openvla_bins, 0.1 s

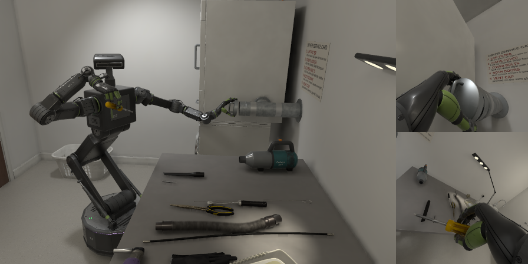R -424 -131 1476, 25 95 18, 84 -12 -53, 23, tips 15 27 124, 24 66 125, 6 65 125, -10 43 56, -22 41 51. L 264 -174 2053, 99 13 -5, -14 97 -19, 96, tips 15 15 121, 21 -108 122, 4 -108 125, -12 -106 122, -28 -106 100. Base. Camera 747, 2 -95 -33

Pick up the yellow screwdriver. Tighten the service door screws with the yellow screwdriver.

128 128 128 128 128 128 21 128 128 128 128 128 128 128 128 128 128 128 128 128 128 128 130 127 127 128 127 132 247 128 128 128 128 128 128 128 128 128 128 128 128 128 128 128 128 128 128
